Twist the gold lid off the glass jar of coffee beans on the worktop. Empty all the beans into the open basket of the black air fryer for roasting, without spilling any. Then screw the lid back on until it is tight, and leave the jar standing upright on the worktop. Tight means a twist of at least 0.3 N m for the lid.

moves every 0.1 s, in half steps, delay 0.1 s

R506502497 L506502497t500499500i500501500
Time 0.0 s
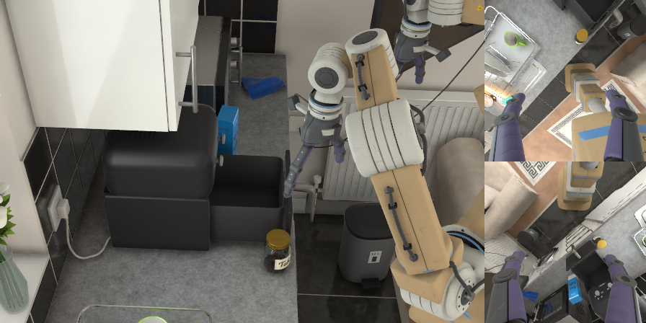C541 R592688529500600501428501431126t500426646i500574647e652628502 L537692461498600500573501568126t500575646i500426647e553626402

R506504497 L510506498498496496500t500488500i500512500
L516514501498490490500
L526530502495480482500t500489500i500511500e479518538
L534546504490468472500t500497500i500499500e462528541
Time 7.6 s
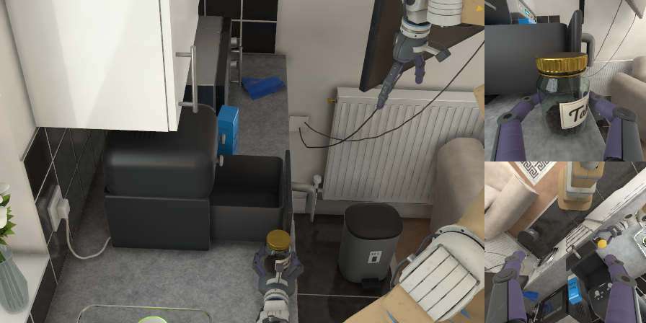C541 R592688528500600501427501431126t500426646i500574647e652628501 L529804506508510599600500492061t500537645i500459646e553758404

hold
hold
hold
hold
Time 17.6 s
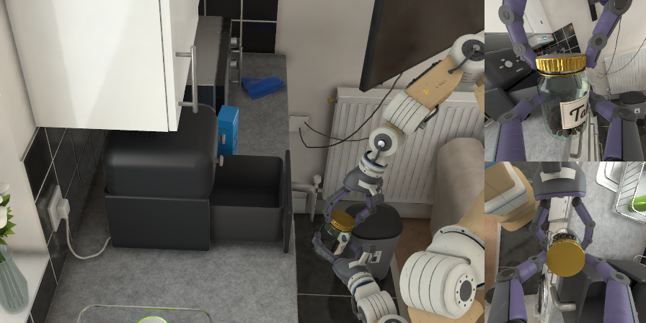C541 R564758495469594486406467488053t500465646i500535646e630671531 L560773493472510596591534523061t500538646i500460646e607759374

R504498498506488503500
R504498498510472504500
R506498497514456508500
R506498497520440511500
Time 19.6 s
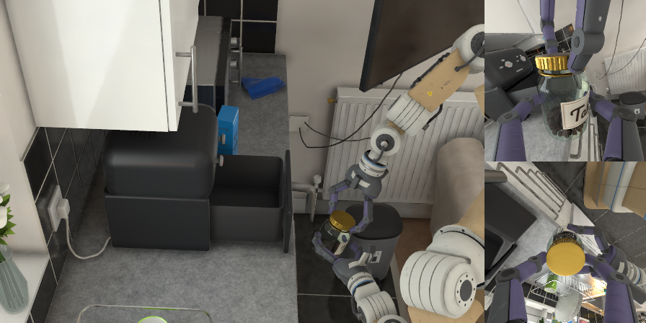C541 R564758495469594485575515436052t500466646i500535646e630659523 L560773493473509596591534523061t500538646i500460646e607759374

R506494500533400517500e496510504
R506496500533402514500e497510503
R506496500535402516500e497510503
R504494498533400517500e497510506
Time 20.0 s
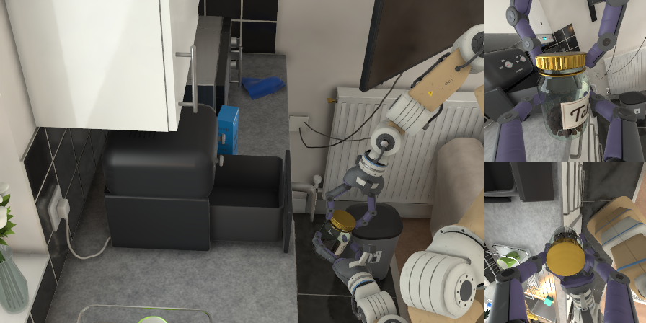C541 R564757495469594486594532509052t500466646i500535646e630659523 L560773493473509596591534523061t500538646i500460646e607759374

R504494498533400517500e497508506
R504496498532402516500e497510506
R506496497533400517500
R506494497533400517500e499508504
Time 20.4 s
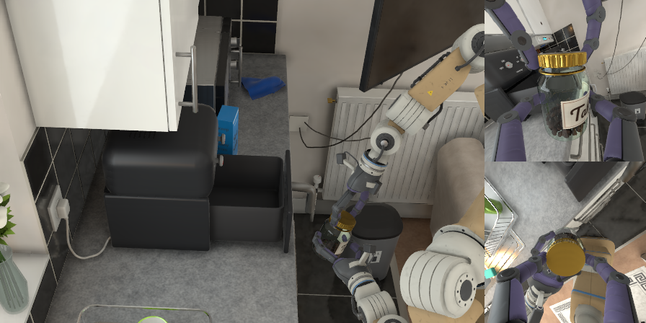C541 R564757495469594486563531571052t500466646i500535646e630659523 L560773493473509596591534523061t500538646i500460646e607758374

R506494497532402516500e499516513
R507494498532400516500
R506494500529404516500e500506506
R506496497526420513500
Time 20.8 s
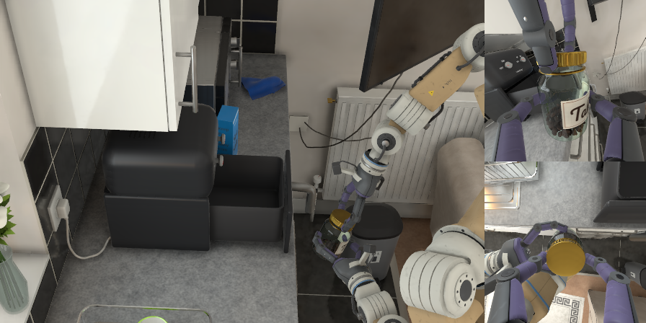C541 R564757495469594486493512599052t500466646i500535646e630658522 L560772493473509596591534523061t500538646i500460646e607758374

R504496498520438511500
R506498500512466505500
hold
R504500498
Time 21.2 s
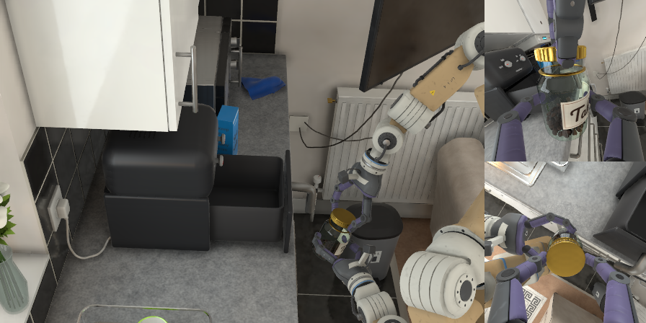C541 R564756495469594486456499590052t500466646i500535646e631657521 L560773493473510596591534523061t500538646i500460646e607758374

hold
hold
hold
R504498498
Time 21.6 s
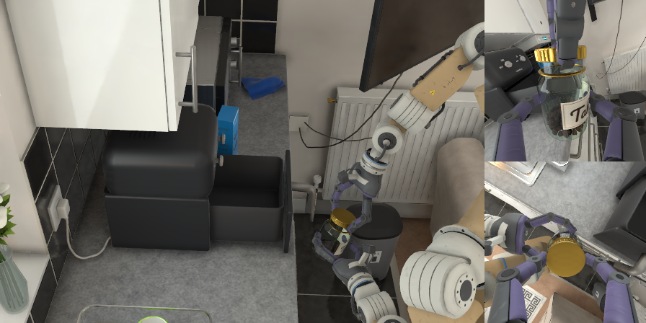C541 R564756495469594485456499590052t500466646i500535646e631657521 L560773493473510596591534523061t500538646i500460646e607759374

R507492498
R508486500 L501498499
R514474502 L494494503
R519462506 L486486509499496504500
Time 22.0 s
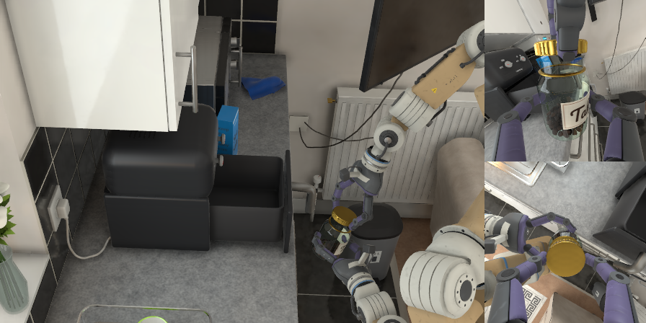C541 R565754495469594486456499590052t500466646i500535646e632655521 L559773493473510596591534523061t500538646i500460646e607759374

R527456514 L473474521499494507500
R538456521 L459462530498492509500
R545456531 L445454539495490512500
R552458538 L435446544495488514500
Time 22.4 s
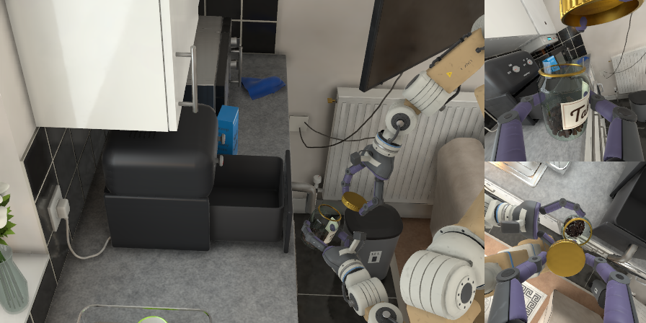C541 R571745499468594486456499590052t500466646i500535646e639649524 L551766498467509594588539527061t500538646i500460646e605761380

R557458542 L432444547495486514500
R558458543 L434448545494486516500e447510587
R555462540 L438458541492486517500e438506576
R549466535 L439470536489484517500e436502572
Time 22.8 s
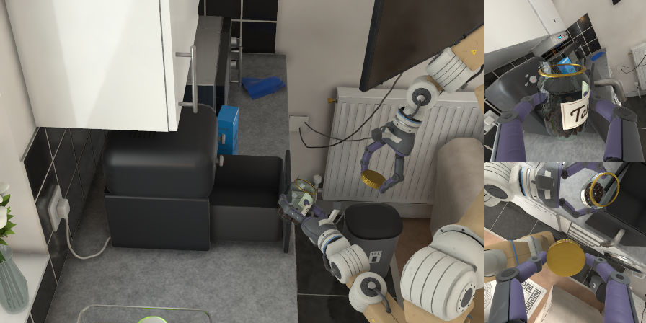C541 R584734510468594485456499590052t500466646i500535646e657640532 L533754510456509589579552533061t500538646i500460646e595764398

R538476524 L443488529487480520500e445498566
R523484513 L447502525485478522500e450494563
R511492502 L449510523484476523500e447490560
L450514522481476523500e443486562
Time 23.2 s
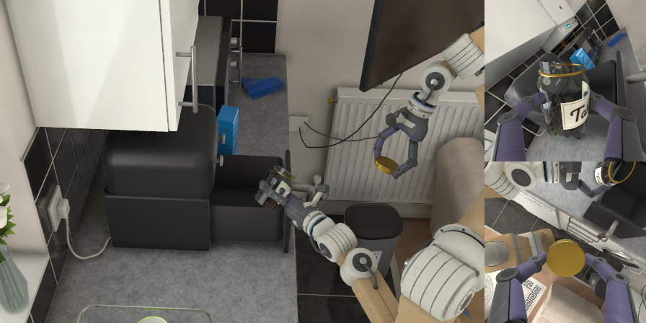C541 R590731514468594485456499590052t500466646i500535646e664639534 L522754516443510582566565538061t500538646i500460646e588763406

R501498496 L451516520481476523500e449482564
L454516520483476525500e449476567
L461514516481480523500e449474561
L468510511478484523500e453472554
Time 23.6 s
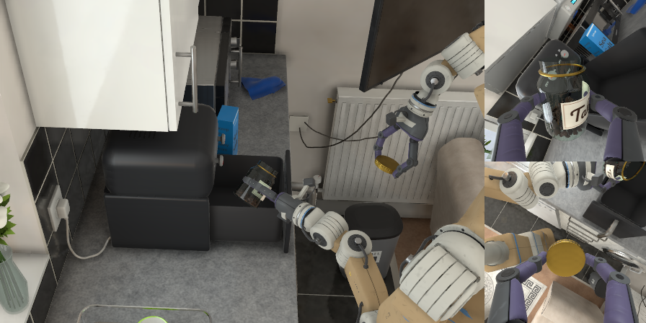C541 R590730514469594486456499590052t500466646i500535646e665639534 L511757522428508569546580538061t500538646i500460646e579761417

L479506505475490524500e465476544
L489504500475496524500
L496502499473500524500
L500500497471502522500
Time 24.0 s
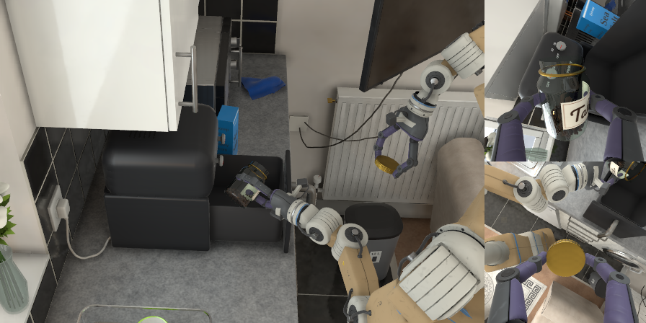C541 R590731514469594485456499590052t500466646i500535646e665638534 L506759523423507564528593524061t500538646i500460646e573758422

L500500497471502522500
L503500500473502524500
L503498500473502524500
L504496501474504522500
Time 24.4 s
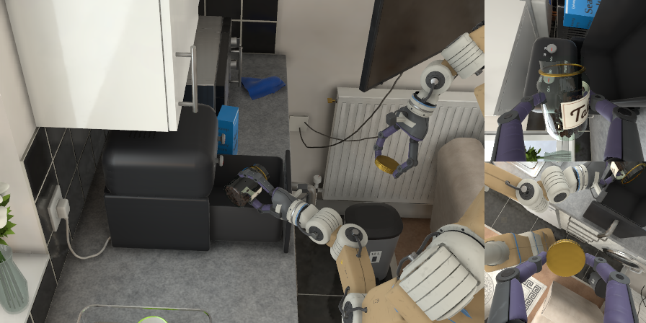C541 R590730514469594485456499590052t500466646i500535646e665638534 L506760524423507563511599503061t500538646i500460646e570757423

L507496501473504521500
L507494501471502522500
L507494504474502522500
L506494505475502521500
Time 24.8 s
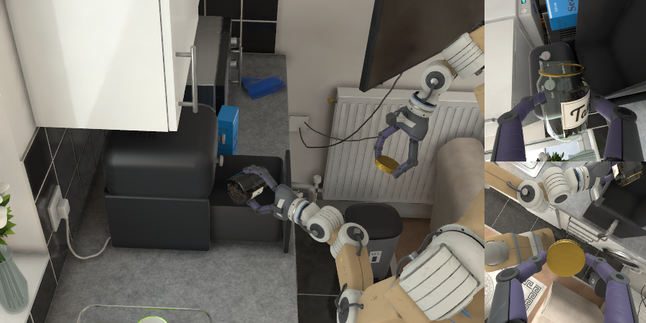C541 R590730514469594485456499590052t500466646i500535646e665638534 L507759525423507563494598482061t500538646i500460646e568756424

L507492504474502522500
L509490505475502521500
L509490505477502519500
L509488505477502519500
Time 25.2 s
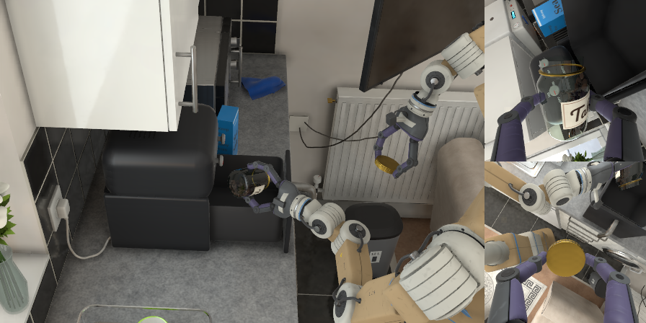C541 R590731514469594485456499590052t500466646i500535646e665638534 L509758528423507563477589462061t500538646i500460646e566754427

L507486504478502518500
L509486505479502516500
L509486505481502518500
L510486504482502516500e485480525
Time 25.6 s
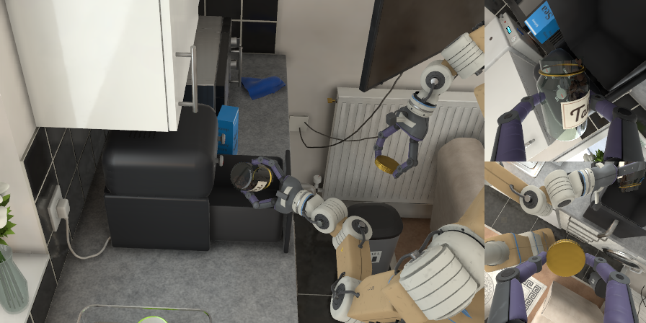C541 R590731514469594485456499590052t500466646i500535646e665638534 L510756530423507563466580450061t500538646i500460646e565753428

L510486504481502515500
R501500496 L509484505479502516500
L510486507480502519500
L510486507480502519500
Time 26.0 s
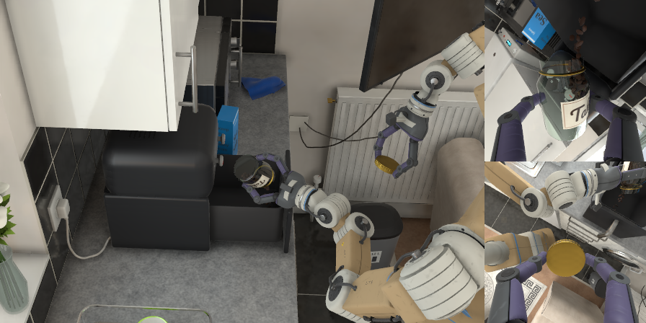C541 R590731514469594485456499590052t500466646i500535646e664638534 L512754532423507563455564438061t500538646i500460646e563750431

L510486507478502518500
L512486508478502518500
L510486507481502518500
L510488504484502515500
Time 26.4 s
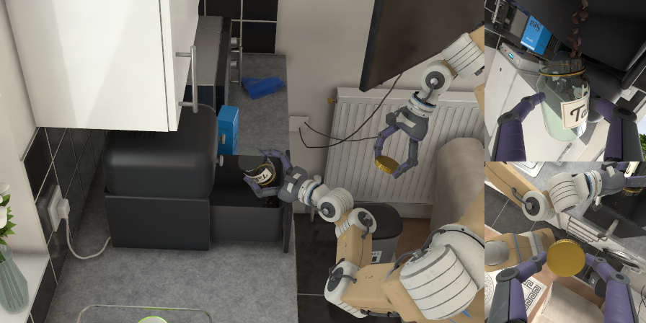C541 R590731514469594485456499590052t500466646i500535646e664638534 L514752534423507563447549431061t500538646i500460646e563749434

L507490501489500509500
L504492498493500505500
L504494496497500503500
L503496494
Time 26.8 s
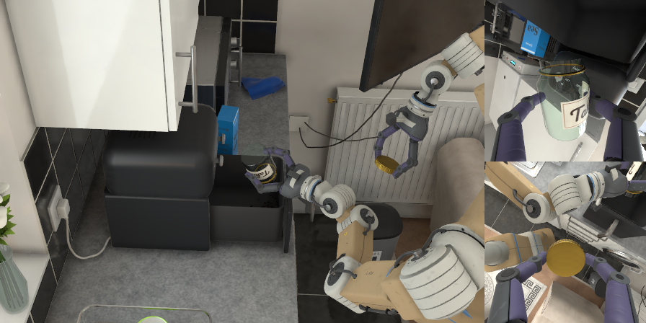C541 R590731514469594485456499590052t500466646i500535646e664638534 L515751536423507563444540427061t500538646i500460646e563747436

hold
hold
hold
hold
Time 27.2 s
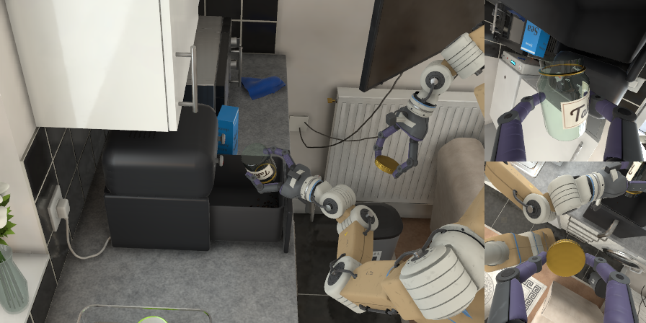C541 R590731514469594485456499590052t500466646i500535646e664638534 L515751536423507563444539427061t500538646i500460646e563747436

L501494493
R500498494 L500494492
L500494492
hold
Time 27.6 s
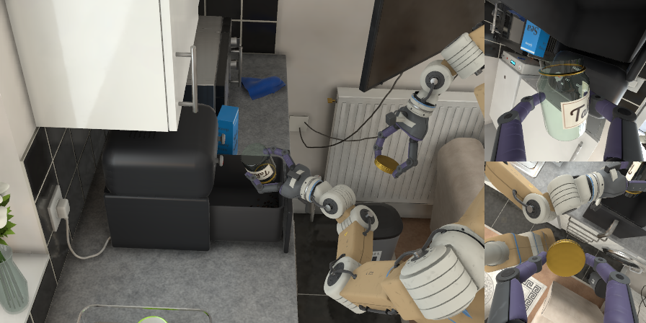C541 R590730514469594485456499590052t500466646i500535646e664638534 L514751535423507563444539427061t500538646i500460646e563747435

hold
hold
L500498492506500497500
L495500487514500491500
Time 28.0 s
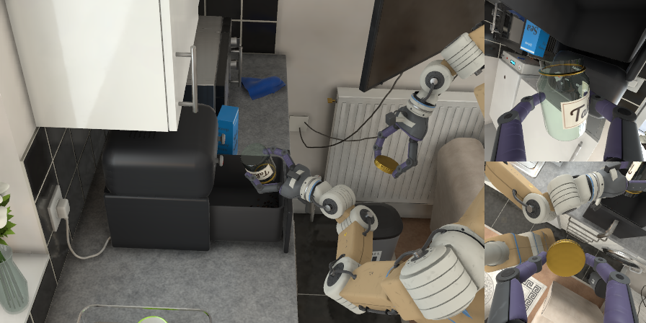C541 R590730514469594485456499590052t500466646i500535646e664638533 L514751535423507563444540427061t500538646i500460646e563748435

L491506481525498479500
L488512475537496469500
L485518469549496461500
L483520468556496457500
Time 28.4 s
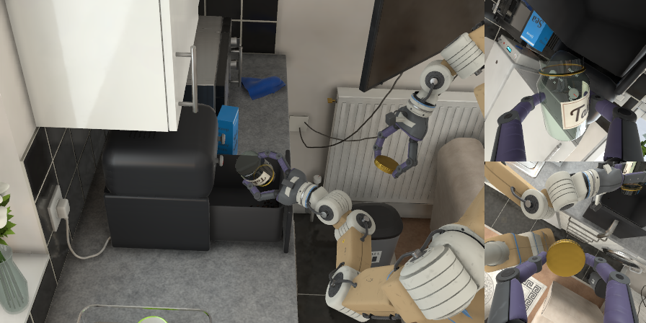C541 R590730514469594485456499590052t500466646i500535646e664638533 L511755531423507563459570442061t500538646i500460646e564752430

L483518468559494454500
L485516469562494451500e507508490
L486512474562496451500
L489504476560494452500
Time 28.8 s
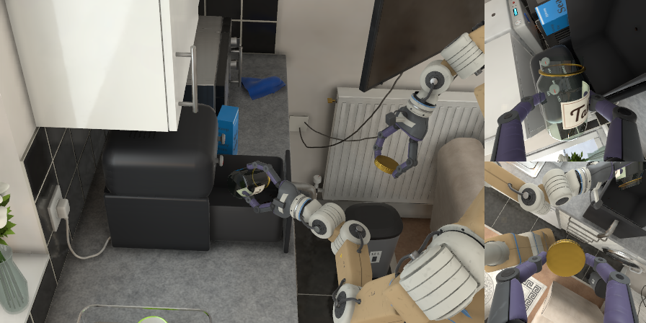C541 R590730514469594485456499590052t500466646i500535646e664639533 L508758526423507563488596475061t500538646i500460646e566755426

L495500482559494451500
L502496486559496451500
L515490484553502454500
L529486480548508454500
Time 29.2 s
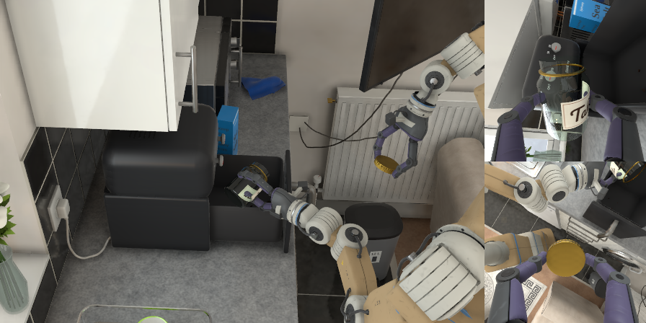C541 R590730514469594485456499590052t500466646i500535646e664639533 L507759523424507564525595519061t500538646i500460646e571758422

L546480471542516454500
L561476464538524456500e501518443
L575478457532532462500
R500500494 L583484454527534465500
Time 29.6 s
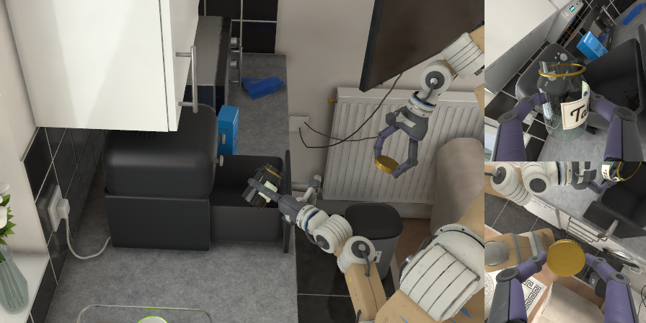C541 R590730514469594485456499590052t500466646i500535646e664639534 L518755517437510577559571539061t500538646i500460646e576762411

R494506489 L582500453521530471500
R485514481 L584516453517528475500
R469524469 L582532453513522480500
R454532458 L579546450508518483500
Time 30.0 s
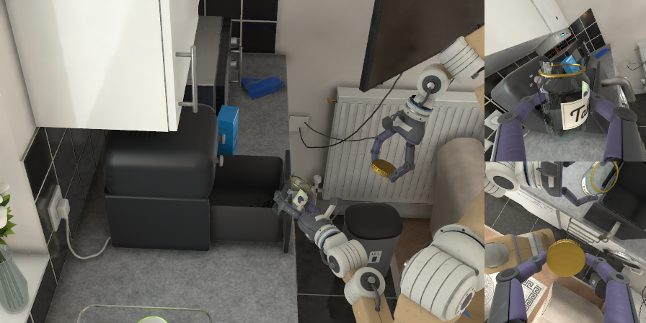C541 R587733512469594485456500590052t500466646i500535646e661639533 L536756508457510590580550533061t500538646i500460646e579765391

R449540452 L576552450505514486500
R446542450 L576556450505514486500
R448540450500498503500 L568548456505512488500
R454536455 L554538465504508493500
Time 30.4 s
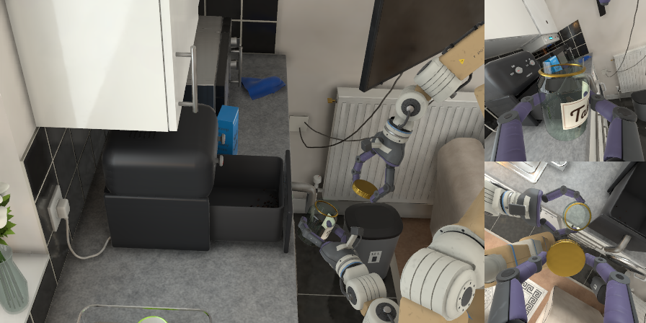C541 R575741502469594485456500590052t500466646i500535646e646645528 L552767497468510594589538526061t500538646i500460646e584763375

R468528467 L539526476503506494500
R481516480 L525516485501504496500e484500499
R494506489 L514508494e482504508
L507502498500502500500e486506515
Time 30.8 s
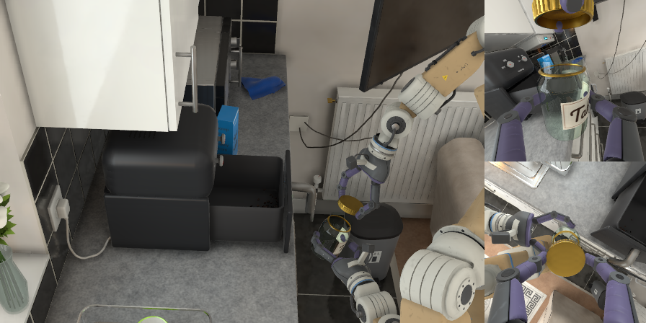C541 R567747496469594485455499590052t500466646i500535646e637650523 L559772492472510596591534523061t500538646i500460646e586760368

Le489506517
hold
R504502498
R500510497
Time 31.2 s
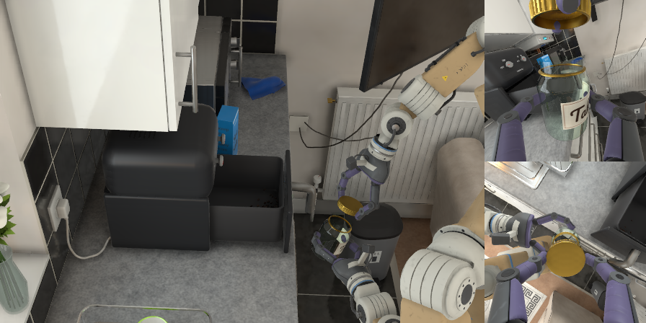C541 R567747496468594485455499590052t500466646i500535646e636650523 L559772493473510596591534523061t500538646i500460646e586760368

R497518494
R493530493
R490536493
R493534493
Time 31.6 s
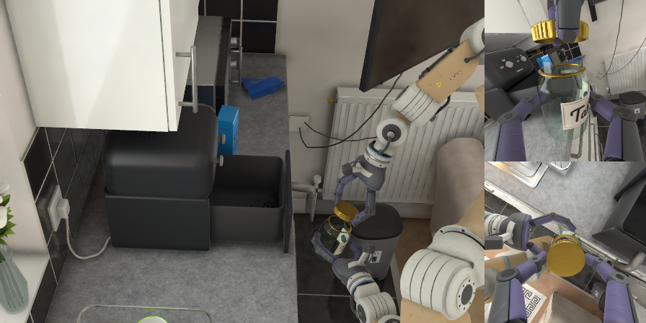C541 R565752495469594485455499590052t500466646i500535646e633654523 L559772493473510596591534523061t500538646i500460646e586760368

R496526496
R499518499
R501512499500504500500
R503506497494518497500
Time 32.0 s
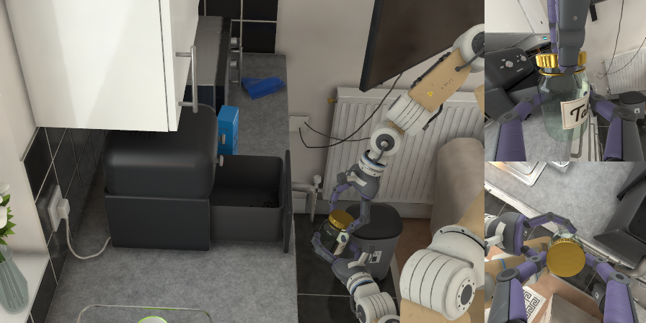C541 R563757494468594485456499590052t500466646i500535646e630658522 L559773492473510596591534523061t500538646i500460646e586760368

R504502498487538493500
R504502498480560489500
R504502498473580488500 L506496500
R506504497470592486500
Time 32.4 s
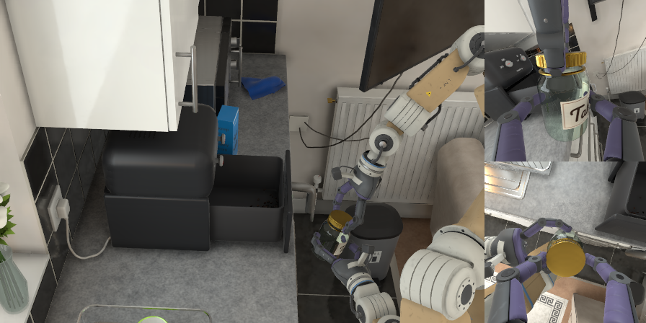C541 R563758494469594485489512599052t500466646i500535646e630660524 L559773492473510596591534523061t500538646i500460646e586760367

R506504497468598484500
R506502497465600484500
R506502497465600484500e496534516
R504502496465602484500
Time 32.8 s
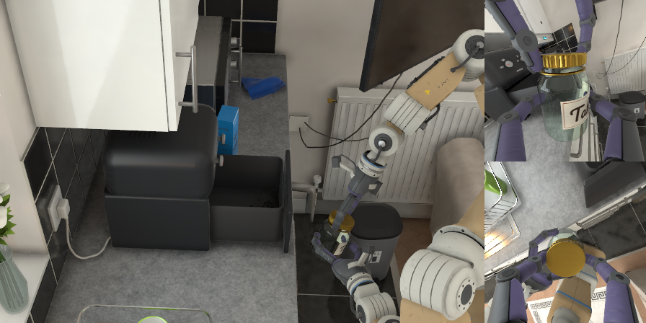C541 R563758495469594485558531575052t500466646i500535646e630666528 L559773492473510596591534522061t500538646i500460646e586760367

R504502496465600484500
R503502497465602484500
R504502498467600486500
R506502497465602484500
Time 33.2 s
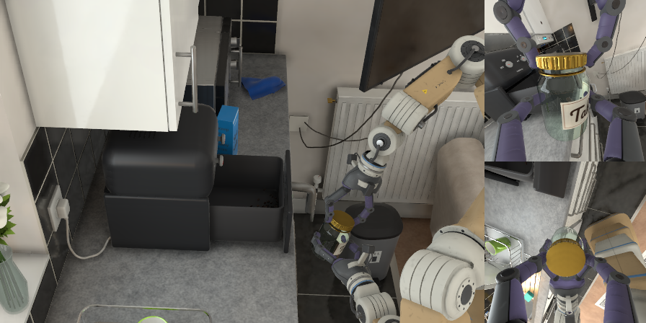C541 R563758494469594486595532506052t500466646i500535646e630672531 L559772493473510596591534523061t500538646i500460646e586761367

R506502497465600484500
R504502498467602486500
R504502498467600486500
R504502498465602484500e494526500
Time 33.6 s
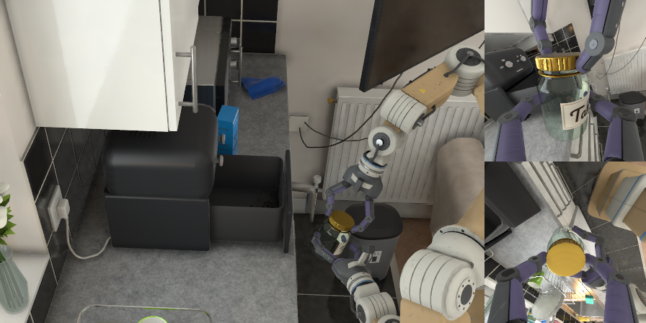C541 R563758494468594485573514434052t500466646i500535646e630678533 L559772493473510596591534523061t500538646i500460646e586761367

R504502498465602484500
R504502496465602484500
R506502497465602484500i500458485
R506500497465602484500
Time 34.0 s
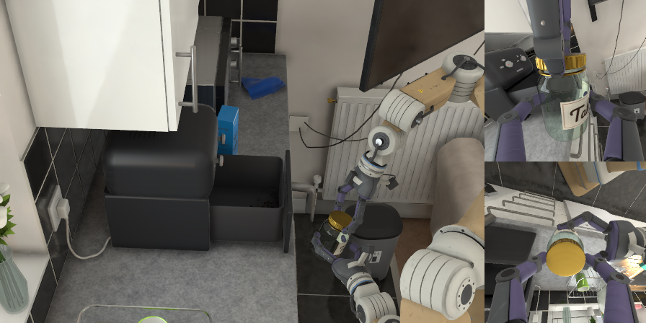C541 R563758494468594486498484401052t500466646i500535646e629685534 L559772492473510596592533523061t500538646i500460646e586760367

R504500496467598483500e496510496
R504500496470584486500
R503500497477570490500e499502499
R504500498483554492500e500496500
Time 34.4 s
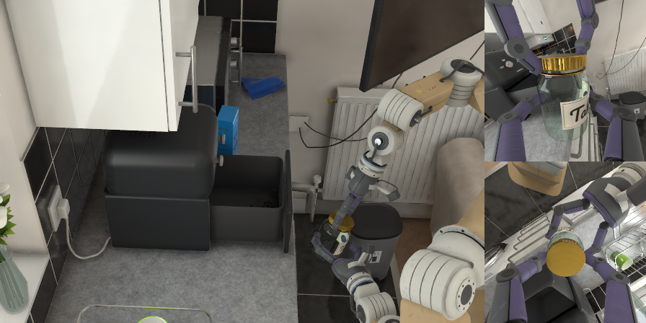C541 R563758494469594485443469423052t500466646i500535646e629687534 L559772492473510596591534523061t500538646i500460646e586761367

R504500496484544494500
R503500497486536495500
R504500498490530496500
R504500498491524498500
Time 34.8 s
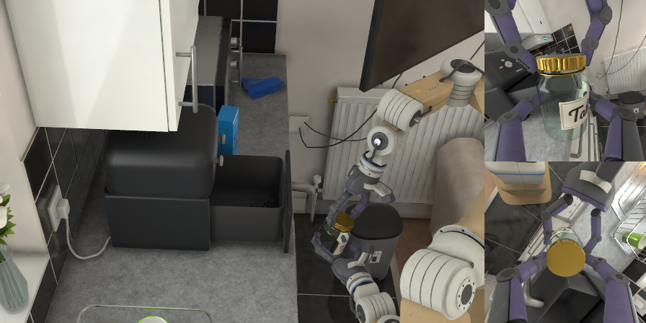C541 R563758494469594486422466447052t500466646i500535646e629686534 L559772493473510596592534522061t500537645i500459646e586760367

R506500497493516499500
R504500498496512499500
R506498500501498501500 L503498500500500500500
hold
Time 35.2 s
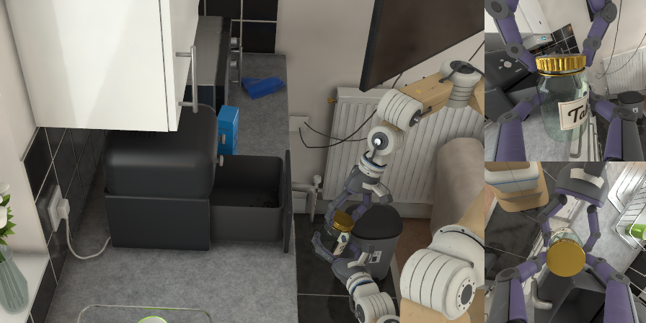C541 R564758494469594486417466455052t500466646i500535646e629687534 L559772493474510596592533521061t500537645i500459646e585760367

R504500498
hold
hold
Rt500523494i500467490
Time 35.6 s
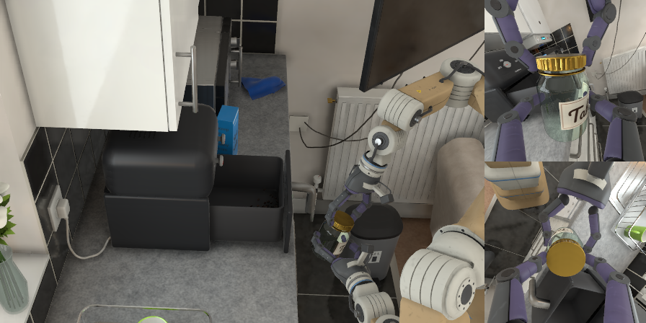C541 R564758494469594486419466453052t500466645i500535646e629687534 L559772493474510596592533521061t500537645i500460646e585760367

Rt500508498i500488498
Rt500499500i500501500
Rt500497500i500503500
Rt500495500i500504500
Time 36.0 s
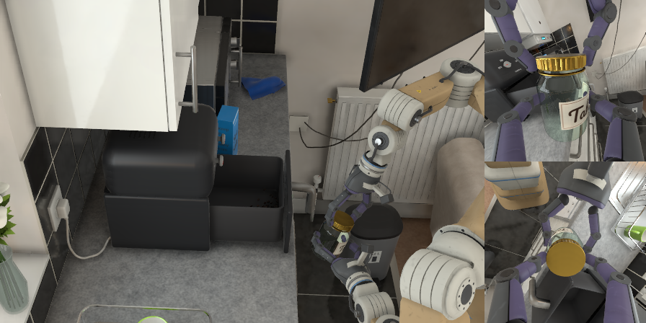C541 R564758494469594486419466453056t500464645i500537646e629687534 L559772493474510596592533521061t500537645i500460646e585760367

Rt500491500i500508500
Ri500508500
Ri500504500
Rt500499500
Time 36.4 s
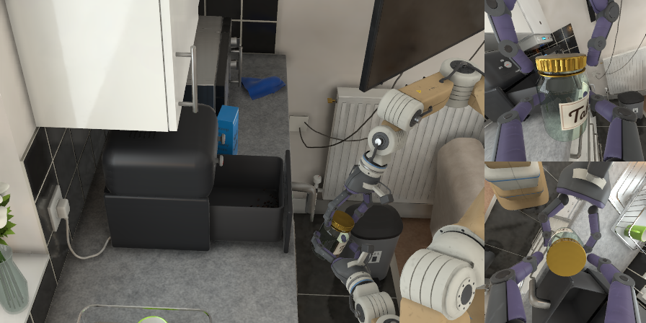C541 R564758494468594486419465453072t500456646i500544647e629687534 L559772493474510596592533521061t500537645i500460646e585760367

hold
R506498497
R508488500
R513476501e506480505 L503500497
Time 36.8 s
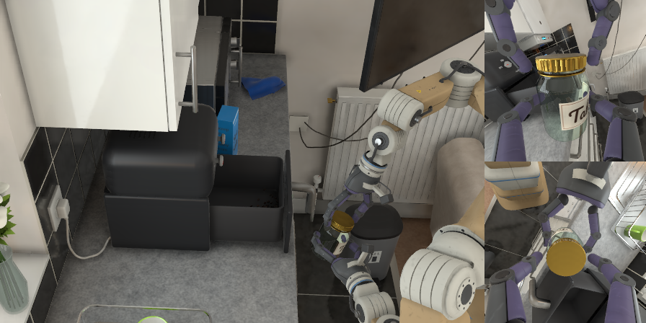C541 R564757495468594486419465453072t500455646i500545646e629687535 L559772493474510596592533521061t500537645i500460646e585760367

R519460504e512454505 L494504500501502499500
R526448507e519442509 L485512505500506494500
R530442512e526444513 L468520508501510490500
R532440516499500499500e532442513 L449528510502514486500
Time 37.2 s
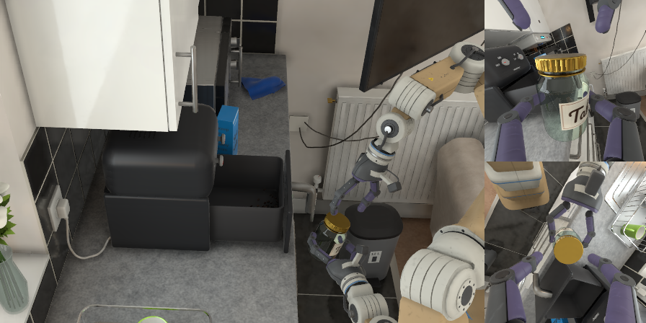C541 R567748496468594486419465453072t500455646i500545646e632678536 L556774494477511597593530519061t500537645i500460646e582761368

R535446518 L435540514502518480500
R536450520 L424546517502520477500
R530462514 L419548517500522476500
R522476509 L421548517500522476500
